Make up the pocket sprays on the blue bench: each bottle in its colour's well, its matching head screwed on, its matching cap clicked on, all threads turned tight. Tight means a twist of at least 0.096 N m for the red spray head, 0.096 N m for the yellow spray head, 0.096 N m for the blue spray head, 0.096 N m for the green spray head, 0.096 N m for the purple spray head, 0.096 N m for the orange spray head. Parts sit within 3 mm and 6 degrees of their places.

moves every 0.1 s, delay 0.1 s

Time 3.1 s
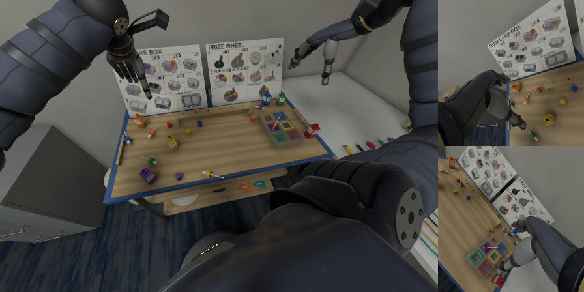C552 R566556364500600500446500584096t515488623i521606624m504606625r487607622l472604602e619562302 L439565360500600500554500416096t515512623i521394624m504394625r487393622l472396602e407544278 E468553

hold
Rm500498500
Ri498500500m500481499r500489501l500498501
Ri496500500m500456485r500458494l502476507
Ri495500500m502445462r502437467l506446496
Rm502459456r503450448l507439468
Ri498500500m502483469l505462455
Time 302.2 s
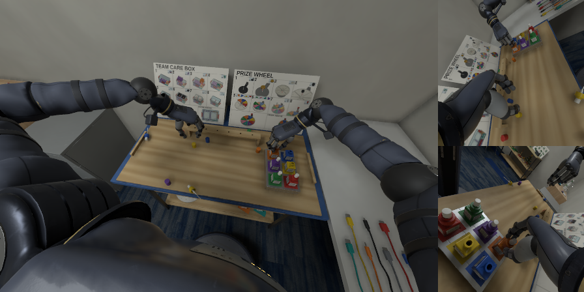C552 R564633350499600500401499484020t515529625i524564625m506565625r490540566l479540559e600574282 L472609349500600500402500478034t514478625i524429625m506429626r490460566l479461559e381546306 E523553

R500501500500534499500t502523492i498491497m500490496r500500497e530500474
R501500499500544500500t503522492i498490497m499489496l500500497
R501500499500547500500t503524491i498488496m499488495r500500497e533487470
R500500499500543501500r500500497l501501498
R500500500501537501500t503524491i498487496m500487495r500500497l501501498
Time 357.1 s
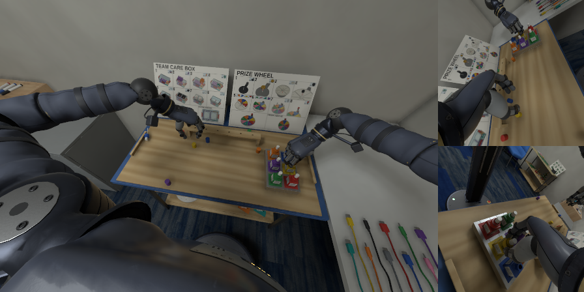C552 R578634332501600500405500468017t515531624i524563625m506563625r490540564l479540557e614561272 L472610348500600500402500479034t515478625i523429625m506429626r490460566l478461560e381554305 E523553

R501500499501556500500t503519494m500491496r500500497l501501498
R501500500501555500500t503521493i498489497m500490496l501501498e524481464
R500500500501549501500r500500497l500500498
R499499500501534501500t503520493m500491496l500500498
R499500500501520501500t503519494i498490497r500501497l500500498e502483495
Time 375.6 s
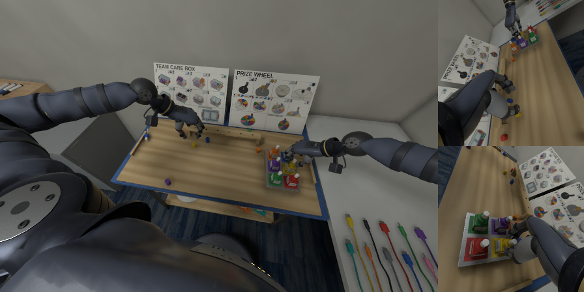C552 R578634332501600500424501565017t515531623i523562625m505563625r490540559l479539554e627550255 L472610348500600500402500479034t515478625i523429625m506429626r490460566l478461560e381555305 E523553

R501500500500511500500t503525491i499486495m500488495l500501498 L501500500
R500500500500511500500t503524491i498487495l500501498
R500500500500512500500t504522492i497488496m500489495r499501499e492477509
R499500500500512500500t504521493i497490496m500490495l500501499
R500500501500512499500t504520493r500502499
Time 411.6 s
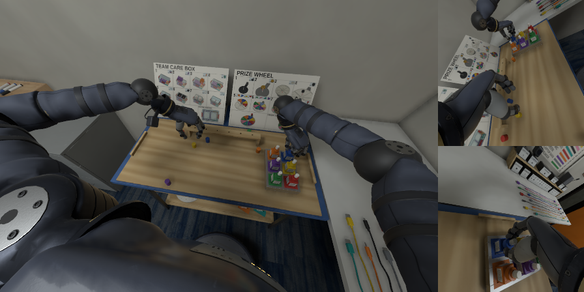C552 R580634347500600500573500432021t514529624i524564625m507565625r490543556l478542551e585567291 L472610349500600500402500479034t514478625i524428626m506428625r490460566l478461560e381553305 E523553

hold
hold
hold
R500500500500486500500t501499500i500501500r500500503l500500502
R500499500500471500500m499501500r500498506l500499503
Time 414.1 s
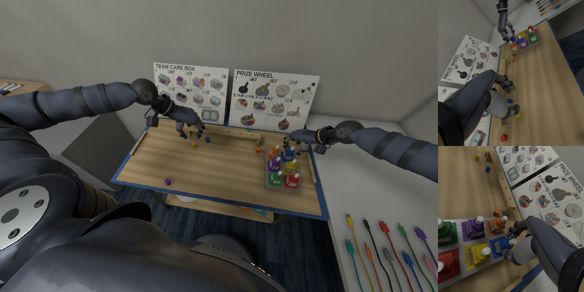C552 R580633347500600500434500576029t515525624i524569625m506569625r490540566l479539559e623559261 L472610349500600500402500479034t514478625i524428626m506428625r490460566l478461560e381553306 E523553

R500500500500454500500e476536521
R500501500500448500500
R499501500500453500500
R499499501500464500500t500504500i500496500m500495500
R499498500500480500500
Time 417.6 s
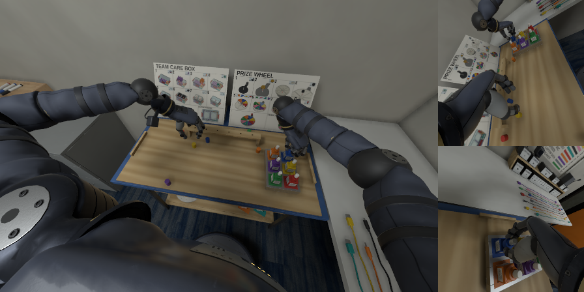C552 R580634347500600500574500432018t515530624i524563625m506563625r490543556l478542551e585573290 L472610349500600500402500479034t514478625i524428626m506428625r490460566l478461560e381553305 E523553

Rt500497500i500504500m500503500
Rt500497500m500503500
R500500500
Ri500501500m500502500r500499502l500499501
R500500500500497500500i499501500m500502500r500498504l500499504
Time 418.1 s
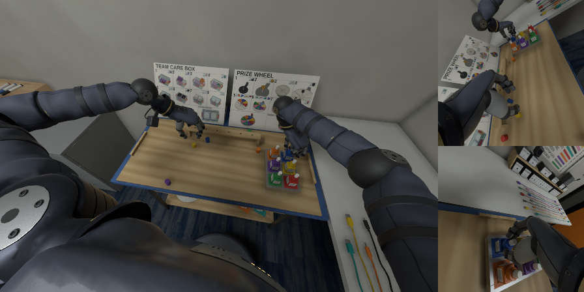C552 R580634347500600500574500432027t514526624i524567625m506567625r490543556l478542551e585573290 L472610349500600500402500479034t514478625i524428626m506428625r490460566l478461560e381553305 E523553

R500499500500485500500t501499500i499501500r500496505l501498506
R501499500500469500500r500498506e522493492
R501499499500454500500i500501500r500500504l500500502
R501500499500445500500r500501503l500500502
R501500499500441500500r500500502e540482478
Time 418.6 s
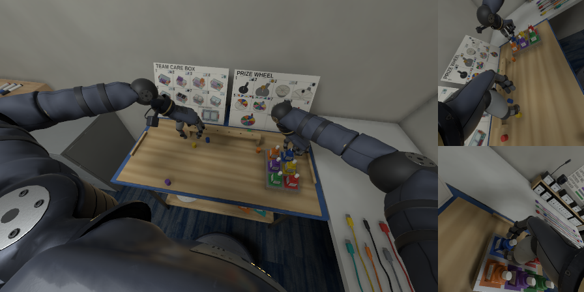C552 R580634347500600500598500478029t515525624i524569625m506569625r490540563l478540557e594570287 L472610349500600500402500479034t514478625i524428626m506428625r490460566l478461560e381553305 E523553

R500499500499441500500r500500502l501499503
R499499499499441500500r500500502
R499500499500440501500e538486465
R500500500500440501500
R501499500500443501500e528487467
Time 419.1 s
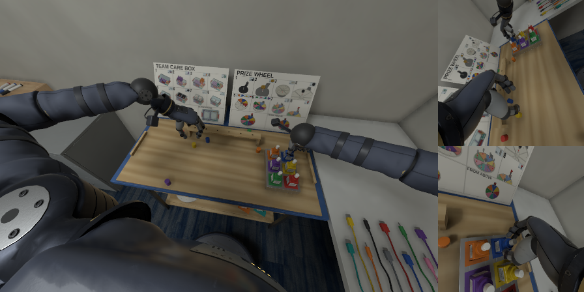C552 R580634347500600499564500577029t515525624i524569625m506569625r490540566l479539560e614562272 L472610349500600500402500479034t514478625i524428626m506428625r490460566l478461560e381553305 E523553

R501499500501449501500
R500499500501454501500e513481483
R500500501500460501500
R501498502500468501500
R502499502500473501500
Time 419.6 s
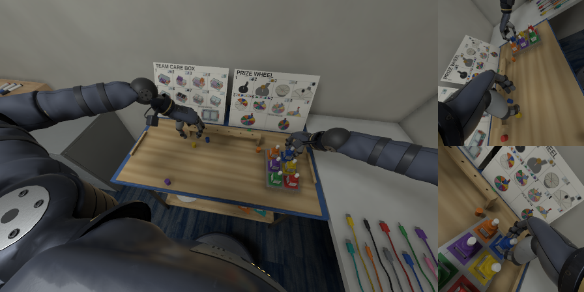C552 R580634347501600499483501599029t515525624i524569625m506569625r490540566l479539560e623553261 L472610349500600500402500479034t514478625i524428626m506428625r490460566l478461560e381553305 E523553

R502499501500474501500
R501499501501474500500
R500500501501472500500e501531496
R500500500500468500500e498542497
R501500499500466501500e493541501
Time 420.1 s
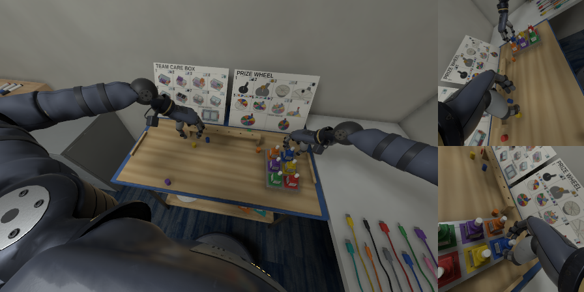C552 R580634347500600500438500579029t515525624i524569625m506569625r490540566l479539560e624558260 L472610349500600500402500479034t514478625i524428626m506428625r490460566l478461560e381554305 E523553

R500500500500463500500e485538510
R500500501500455499500e474531524
R500501500500449500500
R499500500500454501500
R499499501500465500500t500504500i500496500m501495500
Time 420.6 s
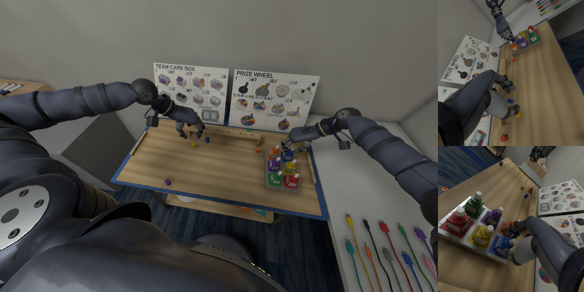C552 R580634347499600500401499512029t515525624i524569625m506569625r490540566l479539560e614575269 L472610349500600500402500479034t514478625i524428626m506428625r490460566l478461560e381553305 E523553

R500499500500481499500
Rm500495500
Rt500503500i500496500m500497500
R500500501500504499500t499500500i500501500m500499500
R500501501500515499500t501510497i499497499m500495498r500500498l500501498
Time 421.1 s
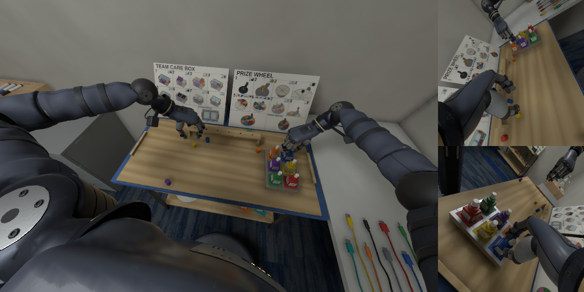C552 R580634347499600500401499489021t515528624i524564625m506564626r490540566l479539560e606574277 L472610349500600500402500479034t514478625i524428626m506428625r490460566l478461560e381553306 E523553

R500501500500528499500t502519494i499493498m499491496r500500497l500500497 L499500500
R501501499500541500500t503524492i499489497m499488495e532502465
R501500499500549501500t503524491i499489496r500500497l501500497
R501500499501548501500i498489496m500488494r500500497 L501500499
R500500500501542500500t503524491i498487496m500486494l501501498
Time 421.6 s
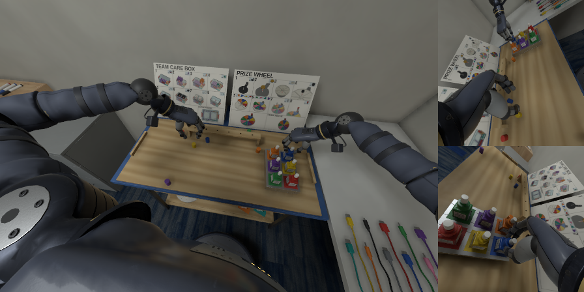C552 R580634347500600499414501551017t515532623i524563624m506563625r490540562l479539556e617575264 L472610349500600500402500479034t514478625i524428626m506428625r490460566l478461560e381553305 E523553

R499500500500539500500r500500497l500500498
R499499500500537500500t502523492i498488497m499487495l500500498
R500500499500536500500t502522492i498490497m499488495r500501497l500500498
R500500499500536500500t503520493i498491497m499489496l500501498
R500500500500537500500t503517494i498492497m499490496r500501498
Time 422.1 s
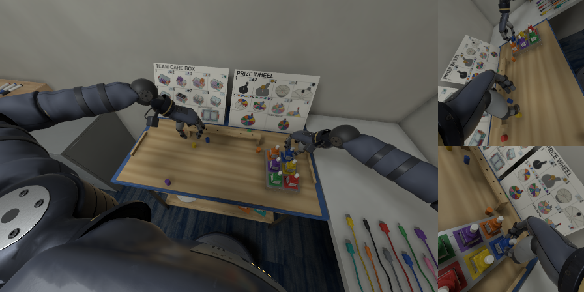C552 R580634347500600499466501594017t514531624i524563625m506563625r490541558l479540553e624571255 L472610349500600500402500479034t514478625i524428626m506428625r490460566l478461560e381553305 E523553

R500500500500541500500t503516495m499491497l500501499
R500500500500545500500t502515496i498493498r499501499l500501499
R500500501500551500500t502516495i499492498r499501499
R499500501500557499500l500501499
R500500501500560499500r500501499e466515537
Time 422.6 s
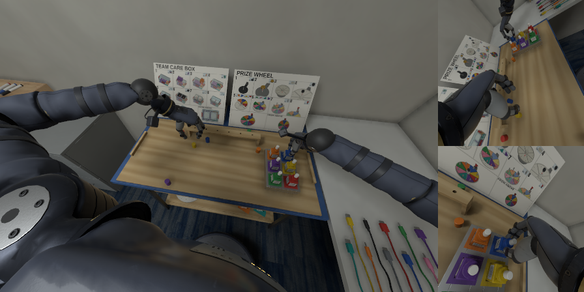C552 R580634347499600500546500589017t515531624i524563625m506562625r490542556l478541551e620577259 L472610349500600500402500479034t514478625i524428626m506428625r490460566l478461560e381553306 E523553

R500501500499561499500
R500500500499561499500
R499500500499560500500e453510535
R499501499499560500500e458493535
R499502498498560500500t502515496m500492497e463472536
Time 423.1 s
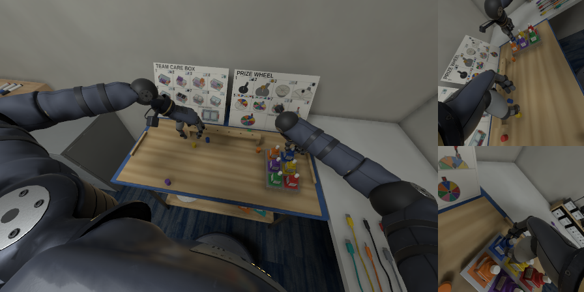C552 R580634348499600501600501499017t515531624i524563625m506563625r490543556l478542551e600585277 L472610349500600500402500479034t514478625i524428626m506428625r490460566l478461560e381553305 E523553

R499500499498553500500e468467531
R500499500499542500500t502514496i499494498m500493497e473476522
R501499500500526500500t501506498i499497499m500497499
Rt500500499i500501500m500501500
Rt500499500i500502500m500502500
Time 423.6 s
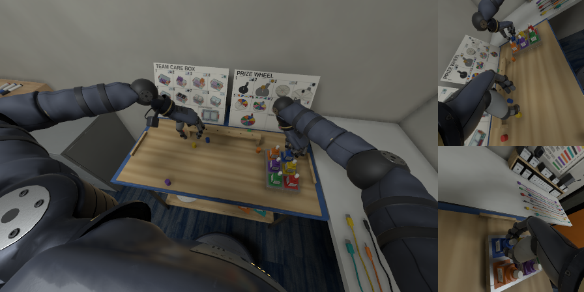C552 R581634347500600500573500432018t515529624i524563625m506563625r490543556l478542551e585574290 L472610348500600500402500479034t514478625i524428626m506428625r490460566l478461560e381553305 E523553

Rt500498500i500503500m500503500
Rt500497500i500504500m500504500
hold
Rm500503500r500499501l500499501
Rt501499500r500497503
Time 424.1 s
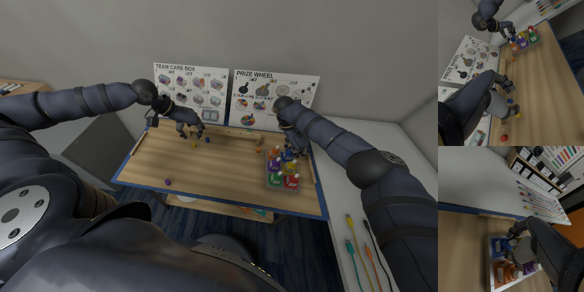C552 R581634347500600500573500432027t514526624i524568625m506568625r490543556l478542551e585574290 L472610348500600500402500479034t514478625i524428626m506428625r490460566l478461560e381553305 E523553

Ri500501500r500498506l500499504
R500500500500491500500l501497505e507496498
R500500500500477500500t500499500r500500503l501498506
R500499499500461500500r500500502l500500503 L500499500
R500500499500449500500r500500502l500501503e536489483
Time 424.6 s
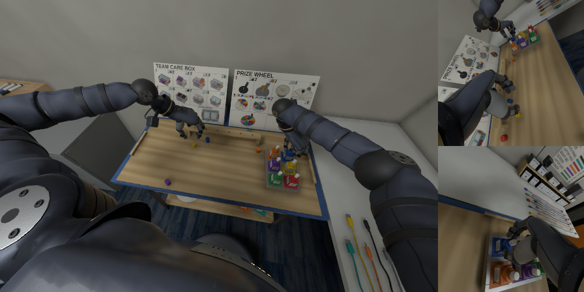C552 R581634347500600500587500450029t515525624i524569625m506569625r490540562l478539557e588572289 L472610348500600500402500479034t514478625i524428626m506428625r490460566l478461560e381553305 E523553

R501500499500442500500r500500502l501500502
R501500499500441500500r500500502
R500499500500441500500r500500502e540483471
R499499500500440500500r500500502
R499499500500440501500e536484465
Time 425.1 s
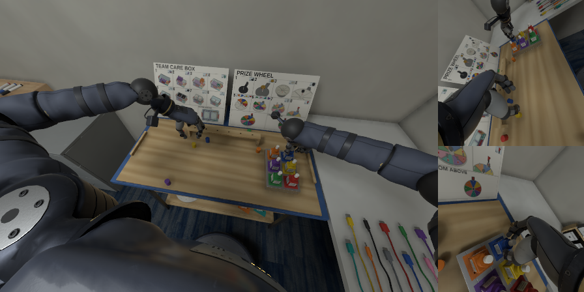C552 R581634347501600500585499552029t515525624i524569625m506569625r490540565l479539559e608565277 L472610349500600500402500479034t514478625i524428626m506428625r490460566l478461560e381553305 E523553

R500499499500441501500
R501499500500446501500
R500499500500452501500e516484479
R500500501500457501500e508479490
R501499502501463501500
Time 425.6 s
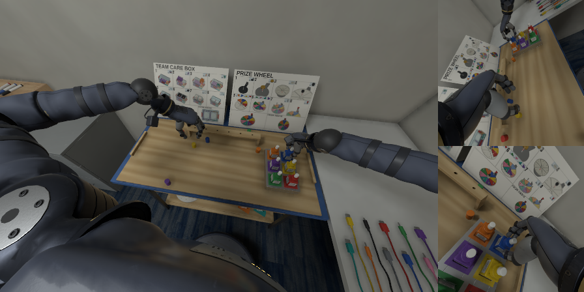C552 R580634347501600499503501600029t515525624i524569625m506569625r490540566l479539559e622558262 L472610349500600500402500479034t514478625i524428626m506428625r490460566l478461560e381553306 E523553

R501499502501470501500
R502499501500474501500
R501499501500474500500
R500499502500472500500e501522496
R500499501500469500500e499538497
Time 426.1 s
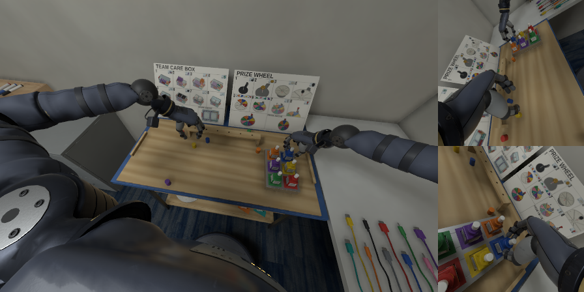C552 R580634347501600500451501587029t515525624i524569625m506569625r490540566l479539559e623554261 L472611349500600500402500479034t514478625i524428626m506428625r490460566l478461560e381553305 E523553

R500500500500467501500e495541499
R501500500501466501500e489538506
R500500500500459500500e478536518
R500501500500450499500
R499501500500451500500
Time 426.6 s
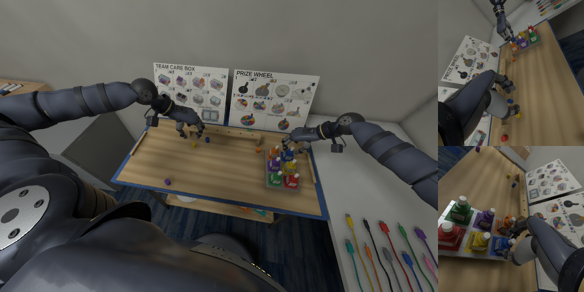C552 R580634347500600500407500538029t515525624i524569625m506569625r490540566l479539559e619573263 L472610349500600501402500479034t514478625i524428626m506428625r490460566l478461560e381553306 E523553

R499500501500459500500m501498500
R500499500500474499500t500503500i500496500m501495500
hold
Rt500503501m500495500
R501500500t500503501i500496500m500496500
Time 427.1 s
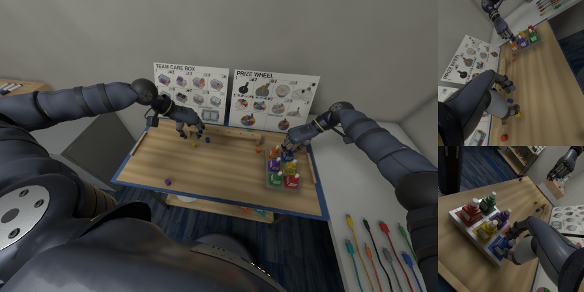C552 R580634347500600500401500488023t515527624i524566625m507565625r490540566l479539559e606575277 L472610349500600500402500479034t514478625i524428626m506428625r490460566l478461560e381553305 E523553

R500501501500510500500t500501500i500496500m500499500
R499501501500523500500t500499500
R501501500500536500500t501511497i499498499m499494498r500500499
R501501499500547500500t502524492i498493497m499489495r500500497l500500498e533502461
R501500499500550500500t504530489i498489496m499486494
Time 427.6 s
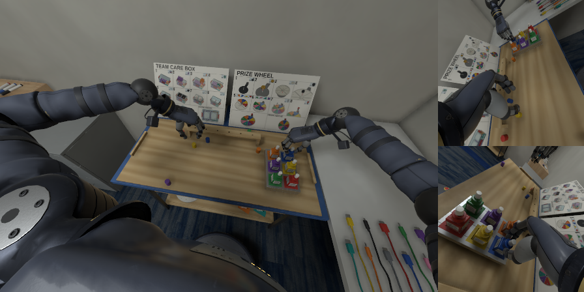C552 R580634347500600500404501527019t515529624i524563625m506562625r490540566l479539559e613576269 L472610349500600500402500479034t514478625i524428626m506428625r490460566l478461560e381553305 E523553

R500499499501544500500t504530488i498486495m499485493r500500497l501500497
R499500499501539500500t504532486i498484494m499483492r500500497e517489479
R499500500500538500500t504531487r500500497l501501497
R500500500500537501500t504529488i497485495r500500497e507496489
R500500499500537500500t504527489i497486495m500485493r500500497l500500498
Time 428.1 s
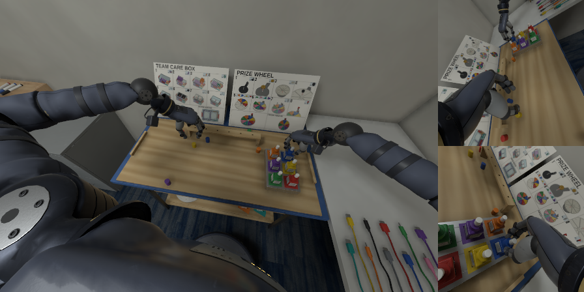C552 R580634347501600499450501587016t515531624i524562625m505562625r490540561l479540555e624572256 L472610349500600500402500479034t514478625i524428626m506428625r490460566l478461560e381553305 E523553

R500500499500537500500t504526490i497488496m500486494r500501497l500500498
R500500500500541500500t503524491i498488496m501487494l500500498
R500500501500545500500t503523492m501488495l500501498
R500500501500549500500t503522492i499489496r499501499
R499500500500554499500t503521493i498490497m499488495r499501499l500501499e477513528
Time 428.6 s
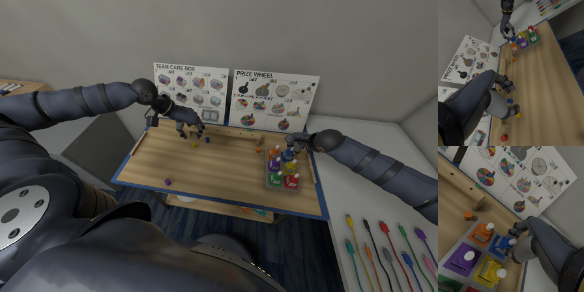C552 R581634347499600500522500598017t515531624i524563625m507562625r490541557l479540552e622576256 L472610349500600500402500479034t514478625i524428626m506428625r490460566l478461560e381553305 E523553

R499500500499559499500l500501499
R500500501499561499500m499489495r500501499
R499500501499561500500
R499500500499561500500e454510536
R499501499498561499500e455497536
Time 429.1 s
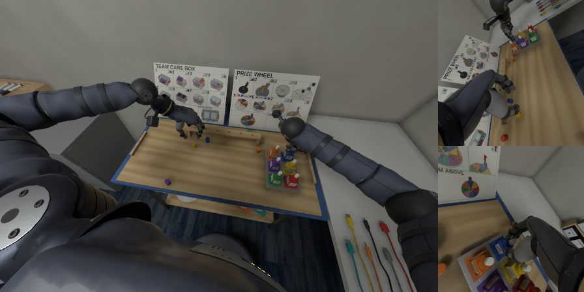C552 R581634348499600501596501527017t514530624i523562625m506562625r490542556l478541551e606584272 L472610349500600500402500479034t514478625i524428626m506428625r490460566l478461560e381553305 E523553

R499501498498560499500t505522492m500488494r500501499e462475537
R499500498499555500500e469466533
R500499499500546500500t510522493i499492497m499486494e474472523
R500498499499532500500
R499498498499515500500t517522493m498484494e489494506
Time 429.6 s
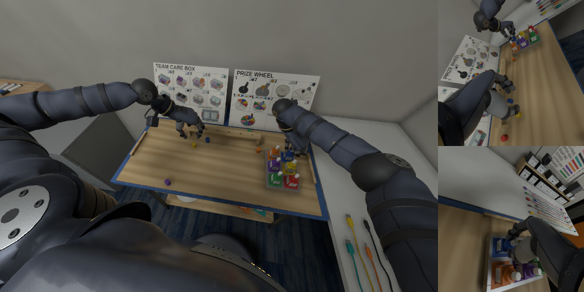C552 R581635347500600500578500438015t506532623i524560624m507563625r490543556l478541551e587575288 L472610348500600500402500479034t514478625i524428626m506428625r490460566l478461560e381553305 E523553

hold
Rt517520493m499488495
R500499500500501501500t517520494m500489495
Rt518519494
hold
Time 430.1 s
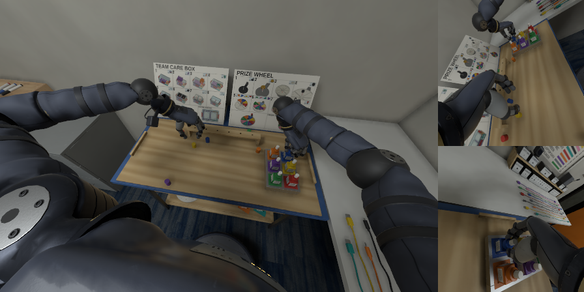C552 R580635347500600500574500432015t508531623i524561624m506562625r490543556l478541551e585573290 L472610349500600500402500479034t514478625i524428626m506428625r490460566l478461560e381553305 E523553

Rt510511498i498496499m499494498 L499504503500502500500
Rt500501500i500499500m499499500 L498511510500508500500
R501500500t499499500i500501500m499501500 L496520518500514500500
Rt500498500i500502500m500503500 L493528525500520500500
Rt501497500i500504500m500504500 L492533530499524500500
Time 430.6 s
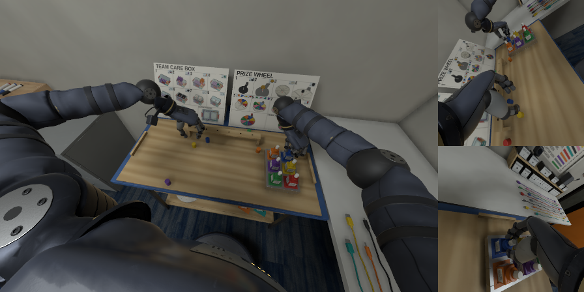C552 R581634347500600500573500432018t506529624i525563625m506563626r490543556l478541551e585573290 L471616354500600500400500493034t514478625i524428626m506428625r490460566l478461560e383554309 E523553

R500500500500501500500t503494500i500507500m500507500r500499502l500499501 L492535533500526500500
R500495500t505495500r500498504l500499503 L493534530500523500500
R500484500500500500500t505497501i499503501r500498507l501498507e503483503 L495530521501517500500e523510523
R500474499500496500500t505499501m501501500e510473502 L496524512501510500500
R502471494500489500500i499500501l500500503e519474497 L497516505501505500500
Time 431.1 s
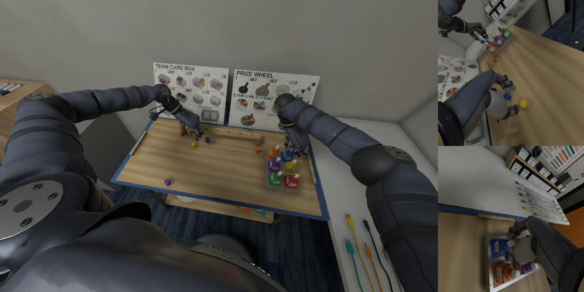C552 R580630347500600500573500432032t512523624i524570625m506570625r490541561l479539556e585570290 L467634368500600499405500531034t514478625i524428626m506428625r490460566l478461560e396560322 E523553

R505477486499481500500r500500502l500500502e529476489 L499510501
R508485481500473500500i500501500r500500502l500500502e536478483 L501504500
R509492478500468500500r500500502e538482478
R509495477499466501500r500500502
R508494477499466500500
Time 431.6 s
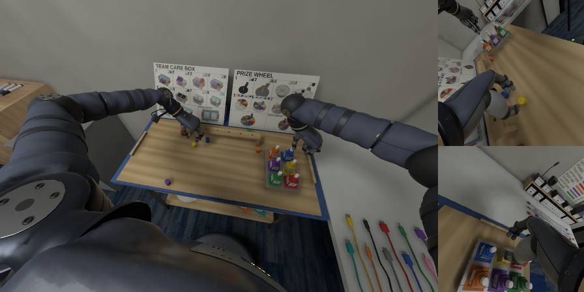C552 R584621339500600500595500470032t514523625i524570626m507570625r490541565l478539559e601558284 L467637369500600500406500534034t514478625i524428626m506428625r490460566l478461560e398562324 E523553

R508494478500466500500
R508494478500466500500e532485467 Le500501500
R509494478499466500500e531485464
R509494477499466500500e530488460
R508495477500466501500e529491455
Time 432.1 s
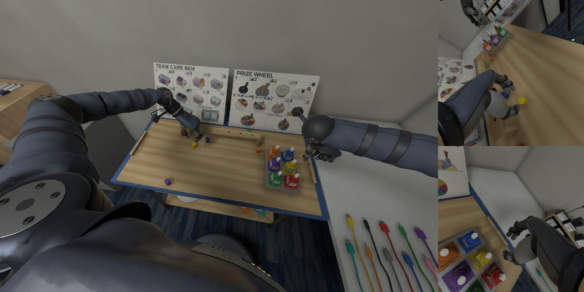C552 R588618328501600499594499533032t514523625i524571626m507570625r490541566l478539559e619550267 L467637369500600500406500534034t514478625i524428626m506428625r490460566l478461560e398562324 E523553

R508494478500466501500e526492453
R509494478500466500500e525494447
R509494478500466500500t501500500e521496445
R508495477500466501500e517498442 L500501499
R509493478500466501500
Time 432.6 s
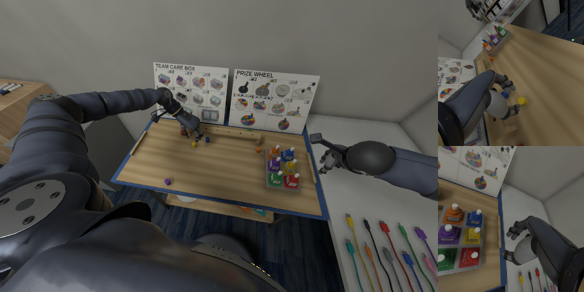C552 R593615316500600500557500582032t515523625i524571626m507570625r490541566l478539559e632547241 L467637369500600500406500534034t514478625i524428626m506428625r490460566l478461560e398563324 E523553

R509495477500465500500
R509495477500465500500
R509495478500466500500
R509495479499466501500
R509494479499466501500
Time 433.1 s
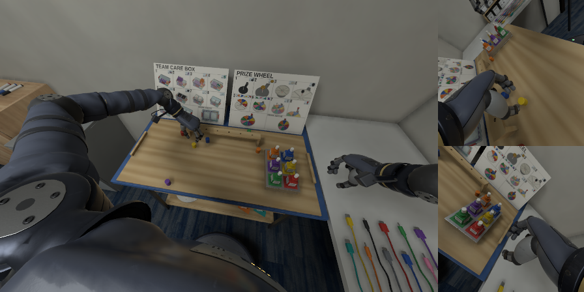C552 R597613304501600500497500600032t515523625i524571626m507570625r490541566l478539559e636548212 L467638369500600500406500534034t514478625i524428626m506428625r490460566l478461560e398562324 E523553

R508494481500469500500
R507495484501474500500
R505497487500479500500
R503498491500486500500
R502499496500492500500
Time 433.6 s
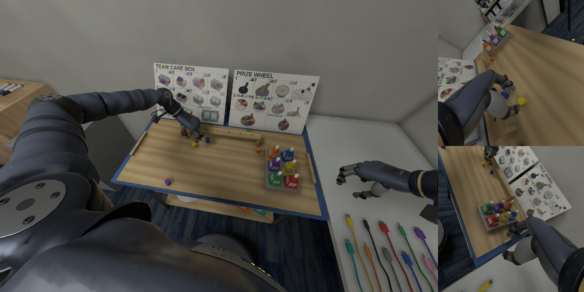C552 R601610295500600500451500587032t515523625i524571626m507570625r490541566l478539559e634551200 L467638369500600500406500534034t514478625i524428626m506428625r490460566l478461560e398562324 E523553

R501500498
R500500499499499500500
hold
hold
hold
L500509500
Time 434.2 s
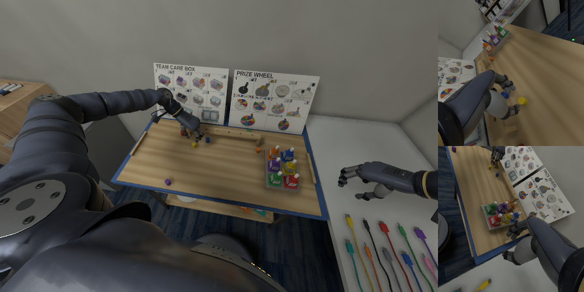C552 R601610294500600500447500585032t515523625i524571626m507570625r490541566l478539559e634551199 L467638369500600500406500534034t514478625i524428626m506428625r490460566l478461560e398562324 E523553

L500519500
L499525500
L499524501
L500518500
L500511499t501495500i500506500m500504500
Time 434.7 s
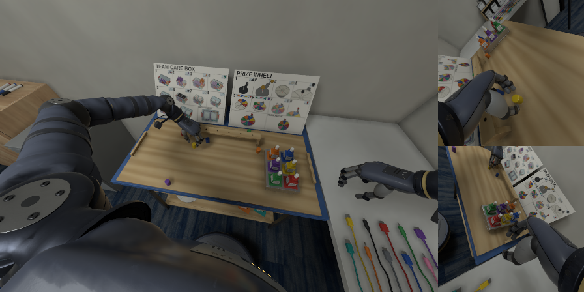C552 R601610294500600500447500585032t515523625i524571626m507570625r490541566l478539559e634551199 L467647369500600500406500534034t514478625i524428626m506428625r490460566l478461560e401566325 E523553

L500505500500499500500t501489500i500507500m500511500
L500503500t500494500i500507500
L500501500500499500500t500495500i500507500m500506500
Lt500497499i500503499m500501499
L500500500t501490497i499505498m500503498r500500498l501499498
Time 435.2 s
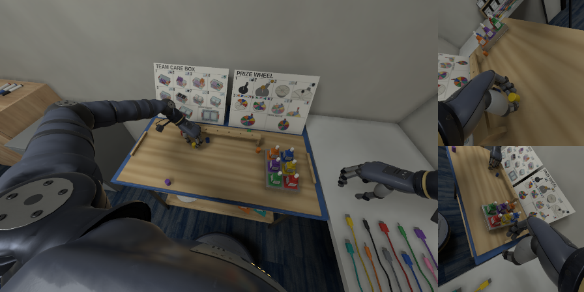C552 R601610294500600500447500585032t515523625i524571626m507570625r490541566l478539559e634551199 L467650369500600500405500532018t515471625i524437626m507438626r490460566l478461560e401568325 E523553

L500500500500501500500t501488496i499505498m499505498r500500497
Lt501487496i499506498m499506498r500500497l501500497
Li499507498m500507497r500500497l501500497
Lt500488496m500507497r500500497
Lr500500497l500500498
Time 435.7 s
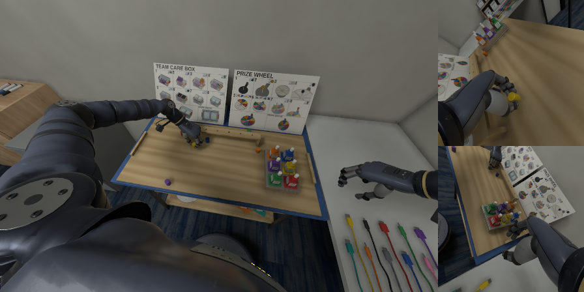C552 R601610294500600500447500585032t515523625i524571626m507570625r490541566l478539559e634551199 L467650369500600500406500533015t516468624i524438625m506438625r490460562l479461557e401568325 E523553

Li499507498r500500497l500500498
hold
L500498500r500499497l500499498
L500487500
L502476499
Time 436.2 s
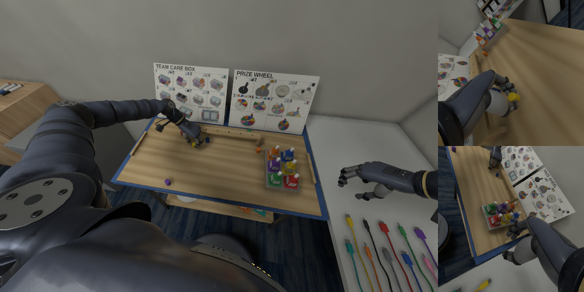C552 R601610294500600500447500585032t515523625i524571626m507570625r490541566l478539559e634551199 L467650369500600500406500533014t516468624i524438625m506438625r490460558l479460553e401568325 E523553

L514473495r500499499l500499498e498488501
L529476490e504489505
L544481485e512493510
L552486483r499498499e519496514
L556489481e522496515
